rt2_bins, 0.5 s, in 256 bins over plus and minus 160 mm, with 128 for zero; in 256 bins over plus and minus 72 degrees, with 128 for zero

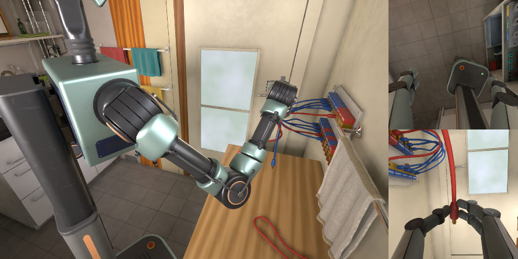R 693 -236 1265, 86 47 -19, -47 88 0, 10, tips 0 -12 144, 12 14 146, -12 15 146. L 273 255 800, 0 0 -100, 25 -97 0, 126, tips 0 75 145, 12 -74 147, -12 -74 147. Base. Camera -68 -616 1523, 54 67 -51, 77 -63 -2

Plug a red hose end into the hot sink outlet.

0 123 126 159 127 130 127 255 128 128 128 128 128 128 128 128 128 128 128 128 128 128 128 0 128 128 128 128 128 128 128 128 128 128 128 128
